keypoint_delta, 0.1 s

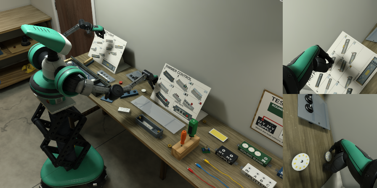R 123 1337 1784, 34 94 -3, 9 0 100, 32, tips 15 14 124, 15 79 125, 6 43 74, -10 40 66, -21 39 59. L -316 1069 2121, 24 93 26, -89 32 -32, 0, tips 10 -44 122, 21 -48 125, 6 -43 70, -10 -41 62, -21 -40 57. Base. Camera 2232, 1 62 78, 100 -2 0

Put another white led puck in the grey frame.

R500504500501500505500500497t500500500i500500500m500500500r500500500l500500500 L500500500496502499504499502t502500500i500499500m500500500r500500500l500500500 B500500500
